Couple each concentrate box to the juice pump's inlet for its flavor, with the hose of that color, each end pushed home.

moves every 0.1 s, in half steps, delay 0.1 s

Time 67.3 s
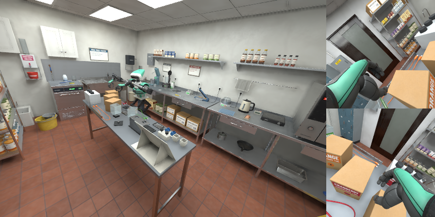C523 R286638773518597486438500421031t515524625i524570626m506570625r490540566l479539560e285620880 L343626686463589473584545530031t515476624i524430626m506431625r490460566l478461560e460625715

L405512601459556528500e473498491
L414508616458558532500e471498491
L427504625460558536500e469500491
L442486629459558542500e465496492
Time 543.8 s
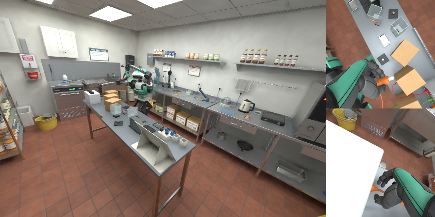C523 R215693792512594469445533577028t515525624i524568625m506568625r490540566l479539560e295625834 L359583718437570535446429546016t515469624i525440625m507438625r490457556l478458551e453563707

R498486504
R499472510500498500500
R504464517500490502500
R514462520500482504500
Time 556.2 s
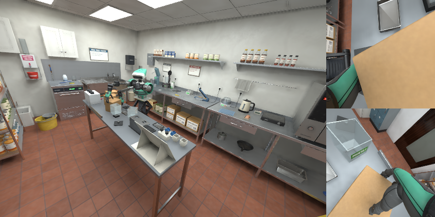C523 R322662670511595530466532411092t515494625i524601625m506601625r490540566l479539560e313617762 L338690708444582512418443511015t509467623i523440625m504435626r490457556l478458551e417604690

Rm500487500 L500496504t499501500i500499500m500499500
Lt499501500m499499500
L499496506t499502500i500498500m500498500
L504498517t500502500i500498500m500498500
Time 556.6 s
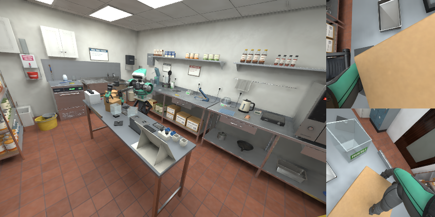C523 R322662669511595530466532411089t515494625i524598626m506598625r490540566l479539560e313617762 L338690708444582511419443511019t509469623i523438626m504434626r490457556l478458551e417604690

L509498529498500502500t500500499i500500499m500500499
Ri500490502m500490500 L512500535496498504500m500501500
R505498511 L512500535495498506500t500499500i500502500m500503500
L509502529
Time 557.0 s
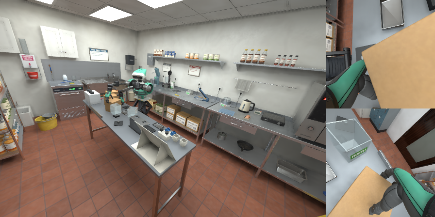C523 R321662669511595530466532411089t515494625i524598626m506598625r490540566l479539560e313617762 L339690712443581510419442511020t509470623i524436625m504433626r490457556l478458551e417602690

Rm500490500 L508502523498500502500t502500501i500499501m501502500r500501502l500501501
Ri499490501 L505502515t504501501i500498500r500500504l501503503
Lt505501501r500501504l501502505
L502498504500500502500r500503504
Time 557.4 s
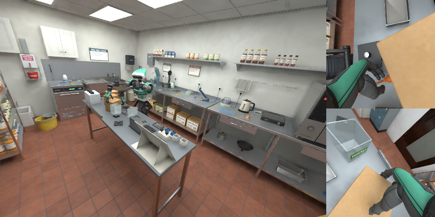C523 R321662670511595530466532411090t515494624i524599626m507599625r490540566l479539560e313617762 L340691716441581508420441512019t511470624i524437626m505435626r490458558l478460552e417601691

Rm500490500 Lt503496500i500505500m501506499r500502507l500500506
hold
Lt501496500i500505500m501506499
Rm499491500 Lt500497500i500506500m500505500r500500501
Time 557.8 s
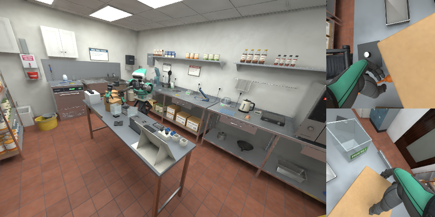C523 R322662670511595530466532411090t515494624i524599625m507599625r490540566l479539560e313617762 L340691717441580508421440511013t515468624i524439626m506440625r490460565l478461559e417601691

Ri499491502 Lt500497500i500505500m500505500
Lt500497500i500506500m500505500
Lt500497501i500501500m500505500
Lt500496500m500506500
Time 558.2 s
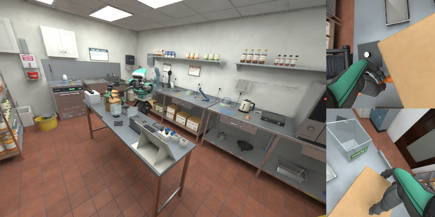C523 R322662670511595530466532411090t515494624i524599625m506599625r490540566l479539560e313617762 L340691717441580508421440512005t515465624i524444626m507445626r490460566l478461560e417601691

Lt500494500m500507499
Rm500490501 Lt500492499m500507498
Lt501485495i498509497m499509495r500500499l501500499
Lt503470487i496517494m497516491r500500497l501500497
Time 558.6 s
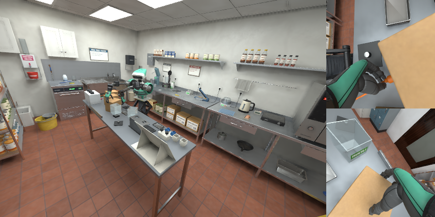C523 R322662670511595530466532411090t515494624i524600625m506600625r490540566l479539560e313617762 L340691717441580508421440512004t515464626i524444626m507447627r490460566l478461560e417601691

Lt505458477i495523490m496523486
Rm500490500 Lr500500497l501500497
Lm496521487r500500497l501499497
hold
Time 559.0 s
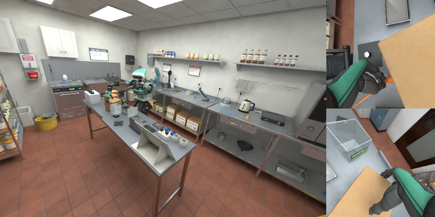C523 R322662670511595530466532411090t515494624i524600625m506600625r490540566l479539560e313617762 L340691717441580508421440512000t515463625i523447626m507449627r490460563l479461557e417601691

L498496502r500500497l500500498
R505500511i499490501 L496494500l500500498
R505500513 L496494496r500499497l500500498
R505500513 L495494491l500499498
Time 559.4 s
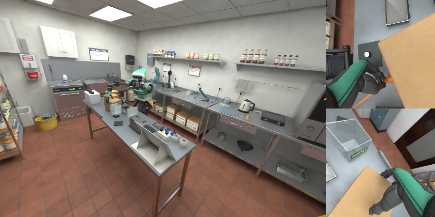C523 R322662670511595530466532411091t515494624i524600625m506600625r490540566l479539560e313617762 L340691717441580508421440512000t515463625i522446626m507449627r490460560l479460554e417601691

R507500515i499488502 L493496489r500499498
R506500517m500488501 L492496485r500499498l500499499
R506500517 L492496481l500499499
R506500517i499484503m500485501 L490496479r500499499
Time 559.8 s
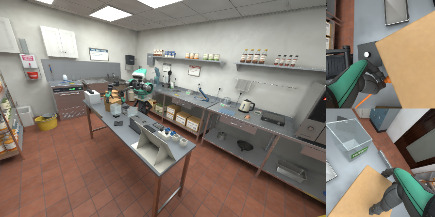C523 R322662671511595529466531411094t515494625i524603624m506603625r490540566l479539560e312617763 L339691716441580509421440512000t515463625i522446626m506449627r490459557l478459552e417602691

Rm500483501 L490496477r499499499
R507502515i499481504m500481501 L491496475
Ri499479504m500479501 L491496471
R507502513i499477504m499478501 L489496469r500499500
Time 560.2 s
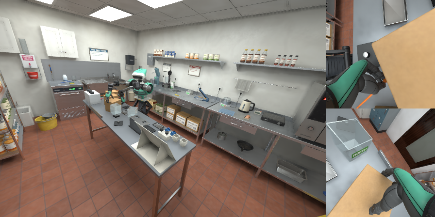C523 R322662671511595529466531411096t515494625i524606624m507606624r490540566l479539560e311617764 L339691716441580510421441512000t514462625i522446626m506450626r490458556l478458551e417602691

Ri498476504m499476501 L489496469
Ri498474504m499475501
Ri498473504m499473500
R507502513i498472504m499472500
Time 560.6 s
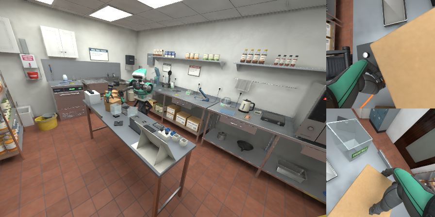C523 R322662671511595528466531411096t515494625i524606624m507606624r490540566l479539560e311617764 L339691715442580511420441512000t513462625i522445626m506451626r490457556l478458551e417602690

Ri498471504m499471500 Li496523489m498520487
Ri498470503m499470499
R505502511i498469503m499470499 L492496479
R505502507i498468503m499469499 L497496490
R504500504i497469502m499470498 L500498500496496502500t506468484i497517492m499513491r500501501l500501501
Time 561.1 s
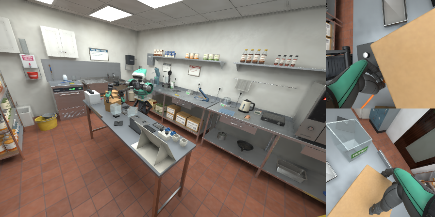C523 R322662671511595528466531411093t515494625i524602625m507603625r490540566l479539560e311617763 L339691715441580510420441512000t513462625i523445626m506451626r490457556l478458551e417602690

R504500504i497470502m499471498 L501498506t503489495i500502498m500498497r500502504l501503503
R505498509i498473501 L501496506t501506499i501489500m500487499r500501506l501502507
Rm499478498 Lt501509500i500489500m501486500r500501505l501501505
Ri499479500 L502498502t502511501i500492499m501488500r500500502
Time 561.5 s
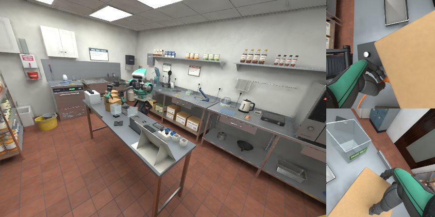C523 R321662669511595529466531411083t515494624i523592627m506592626r490540566l479539560e313617762 L339691716441580508420440512008t514464624i525440626m506442625r490459561l479461556e417601691

Ri499483500m500484497 L503500506t501507500i499497499m500494500r500500502l500500502
Ri499486500m500488498 L505500509t500502500i499500500m500499500r500500502
Ri499489500m500491498 L505502509t500499500m500502500l500500502
Ri499492501m500493499 Li500501500r500500502
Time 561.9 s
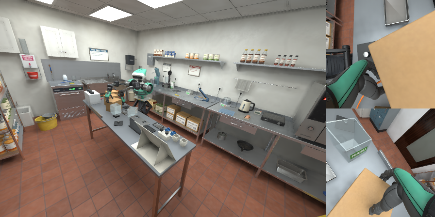C523 R321663670511595530466532411079t515494624i523589627m506588626r490540566l479539560e313617762 L339691716441580508421440511023t515472624i524435626m506434625r490459564l478461558e417602691

Ri500493501m501495499
Ri500495501m501496500 Lt500498500i500503500m500502500r500501502
R505496509i500496501m501497500 Lt500495500i500505500m500504500r500501501
Ri500496500m501498500 Li500505500m500505500
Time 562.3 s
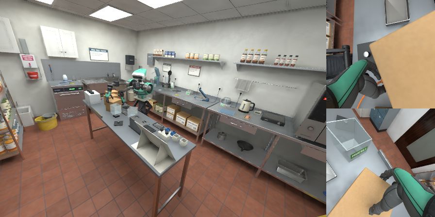C523 R321662670512595530466532412083t515494624i523592627m506591626r490540566l479539560e313617762 L339692717441580508421440512018t515470624i524437626m506436625r490459566l478461559e417602691

Ri500497500m500499500 Lt500496500i500506500m500505500
Ri500498500m500499500 Lt500496500i500505500m500505500
Ri500498500m501500500 Lt500496500i500506500m500505500
Ri500499500m501500500 Lt499500500i500501499m500505500
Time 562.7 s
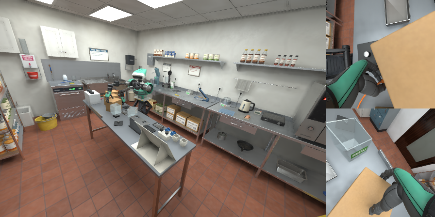C523 R322662670511595530466532412085t515494624i523594626m506594626r490540566l479539560e312617762 L340692717441580508421440512009t515466625i524442626m507443625r490460566l478461559e417602691

Ri501499500m500501500 Lm500505500
Ri501500500m500501500 Li499500499m500505500
Rm500501500 Lm500506500
Ri500501500m500501500 Lt500499499m500506499
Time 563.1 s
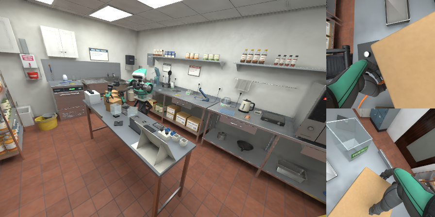C523 R322662671511595530466532412087t515494624i524596626m506596625r490540566l479539560e312617762 L340692717441580508421440512008t515468625i524442625m507447626r490460566l478461559e417602691

Rm500502500 Lt501490498i499503499m499504498
Ri500501500 Lt502475491i498510496m498510493r500500498l501500498
Lt504462483i497516493m498516489r500500497
Ri500501500m500501500 Lt505460479i497518492m498519488r500500497l501499497
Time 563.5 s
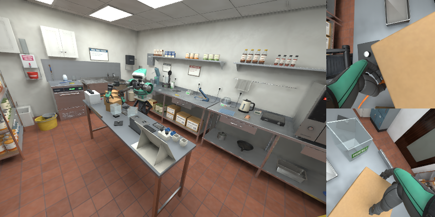C523 R322662671512595530466533412089t515494624i524598626m506598625r490540566l479539560e312617762 L340691717441580508421440512004t515466624i523444625m506449625r490460565l479461558e417602691

L500496498m499518489r500500497
R502500502i500501500 L498494496t505464482i497516493m499517490r500500497l501500498
R502500504 L495492491t505464482r500500497l500500498
R501500506 L491492487t506462480i495518492m498519489r500500497l500500498
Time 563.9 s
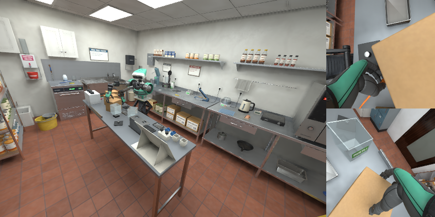C523 R322662671512595530466533412090t515494624i524599626m506599625r490540566l479539560e312617762 L340691717441580508420441511002t514464624i525444625m506449625r490460561l479460555e417602691

R501500506 L492494483l500500498
R501500506 L490494479r500499497l500499498
R501500506 L487494474
R503502506i499495501m499495501 L485494472
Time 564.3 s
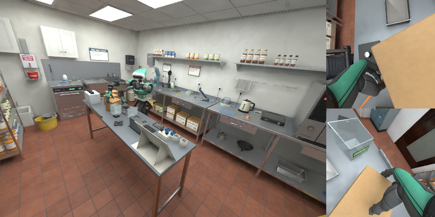C523 R323662672511595530466532411095t515494624i524604624m507604625r490540566l479539560e311617763 L340691717442581509420441511001t514464624i528445625m506450625r490459558l479460553e417602691

Ri499492501m499492501 L485494472r500499498l500499499
Ri499489502m500489501 L485492470e500490504
Ri500487503m500487502 L485492470e500490504
Ri500485504m500484502 L487492470t506461480r499498499l500500499e502496500
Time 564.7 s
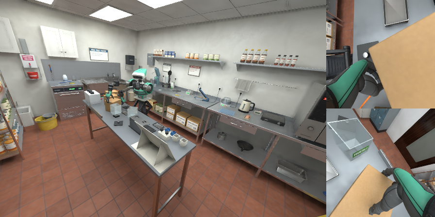C523 R323662672511595529466531411096t515494625i524608623m506609624r490540566l479539560e311617764 L339691715442581510420441511001t514464624i528445625m506450625r490458556l478458551e417602691

Ri499482504m500482502 L489492473
Ri499481504m499480502 Lm498519489
Ri499479505m499478502 L492490481
Ri499477505m499476502
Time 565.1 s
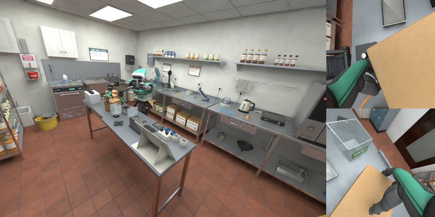C523 R322662671511595529466531411096t515494625i524608623m507609624r490540566l479539560e311617764 L338692713442581510420441511000t512461623i527448624m506451625r490457556l478458551e416602691

Ri499475505m499475501
Ri499474505m499473501
R505502509i498472505m499471501 L497492492
R500502498i498470504m499470500 L502494500
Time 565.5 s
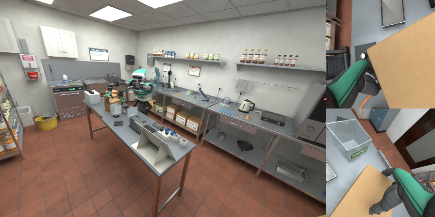C523 R322662670511595528466530411096t515494625i524607623m506608624r490540566l479539560e311617763 L338692713442581509420441511000t512461623i527448624m506451625r489457556l478458551e416602691

R499502490i498470504m499470500 L505496509
R497500486i499474502m500474499 L507498515
R499496492 L507498513
R502492502i499487500m500487498
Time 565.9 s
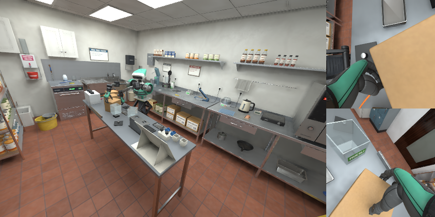C523 R320663666512595530466532411078t515494625i523588627m506588626r490540566l479539560e315617759 L338692714441580508421440511000t513460623i527449624m506451625r489457556l478458551e416602691

R505486507i499493500m500493499 Lt505472486i493510495m499513491r500501502l501500501
R505482509i499496500m500496499 Lt503492496i495498499m500497497r500502505l501502505
R505478509i500498501m500498500 Lt502510501i497486502m501484500r500501506l501503506
R505476509i500500501m500501500 Lt502516502i500484502m501482501r500502507l501502506
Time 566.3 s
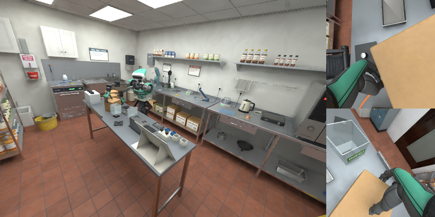C523 R320661666512594531466533412078t515494624i523587627m506587625r490540566l479539560e317617758 L338692714441580508421440511000t514459622i523446624m506448624r490458559l478460554e417602691

R506476505i500501500m500502500 Lt501518502i500486501m500485501r500501505
R504478502i500502500m500502500 L502496504t499516501i500495500m500494500r500501503l500500503
R502482502i501503499m500503500 L508484503t499515501m500499500r500500502
R500482502i501505499m500506500 L516468502t499515501
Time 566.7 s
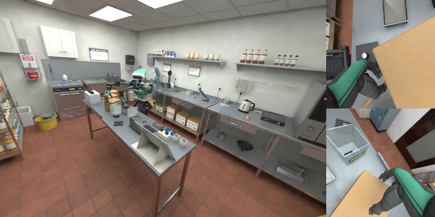C523 R321657666511595530466533412082t515494624i523591627m506591626r490540566l479539560e317615758 L339692715441581508420441512023t516470623i523431625m506431625r490460565l479461559e417602691

R500482502i500506499m500507500 L517458508496506498500t499513501
R504480502i500506499m500506500 L514448520491516493500t499512501
R506480503 L513446533487526489500
R504482504 L510458541484530484500t499497500
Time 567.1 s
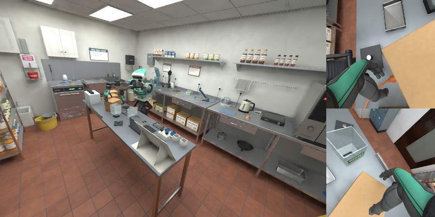C523 R320654666512595531466533412089t515494624i524598626m506598626r490540566l479539560e317614758 L342685717445583509419444520036t515483625i523432625m506432625r490459566l478461560e418598691

R500488502 L504468539484528484500t500491500
R496492500 L498470534485526486500t500496499i500499500m500499500
R498492498 L499476526489522491500t500496500i500498500m500498500
R502492498 L502482520491516493500
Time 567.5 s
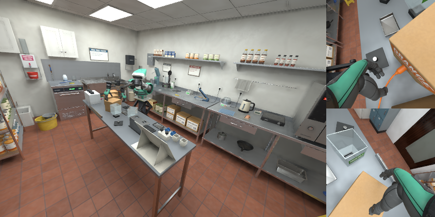C523 R320652667512595531466533412090t515494624i524599626m506599626r490540566l479539560e318612757 L343678725456589510420456541031t515478624i523432625m507431625r490459566l478461560e413593698

R504494500
L502496504
L500498500500500500500
hold
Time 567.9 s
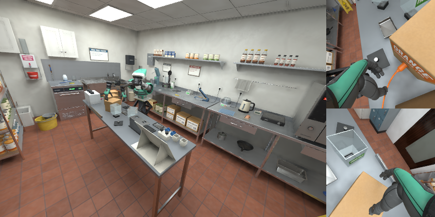C523 R321651667512595530466533412090t515494624i524599626m506599626r490540566l479539560e318612757 L344677726458590509421459547031t515476625i523430625m507430625r490459566l478461560e411591700

hold
R500498500 L500500500
R500492500 L502496500
R500478500 L508486499
R497460506500502500500 L519470496
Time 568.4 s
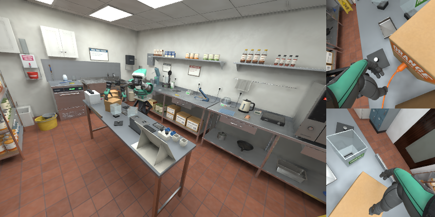C523 R320651666512595531466533412090t515494624i524599626m506599626r490540566l479539560e318612757 L344677726458591509421459547031t515476625i523430625m507430625r490459566l478461560e411591700

R492438517500504500500 L531452493
R482430536500508500500 L539438492
R472436559500512500500 L543426492e553460489
R460452578500518500500 L547422491e559458492
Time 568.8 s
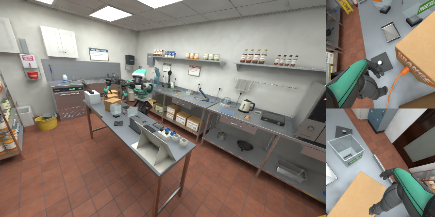C523 R319640670512595530464532413090t515494624i524599626m506599626r490540566l479539560e317607759 L349668725458590509422459547031t515476625i523430625m507430625r490459566l478461560e418586698

R453462588500520500500 L547420491
R453468588500520498500 L547426491
R457470580502518498500 L541432490
R465476569502516500500 L535444492
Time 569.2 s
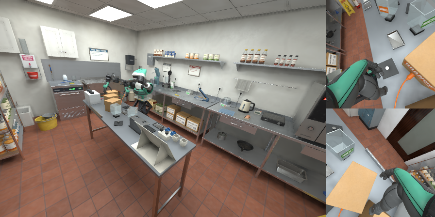C523 R310631686516595527453532418090t515494624i524599626m506599626r490540566l479539560e306604774 L359652723458590509422459547031t515476625i523430625m507430625r490459566l478461560e431579696

R475482550502510500500 L525460493
R483490530502506500500 L515474495
R493496513 L506488499
hold
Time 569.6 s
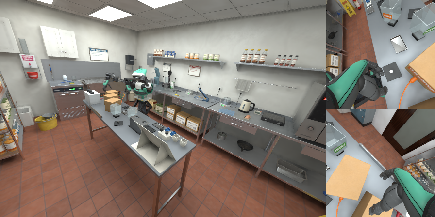C523 R304627697518595527446532422090t515494624i524599626m506599626r490540566l479539560e301604783 L365643722458590509422459547031t515476625i523430625m507430625r490459566l478461560e438576695

hold
hold
hold
hold
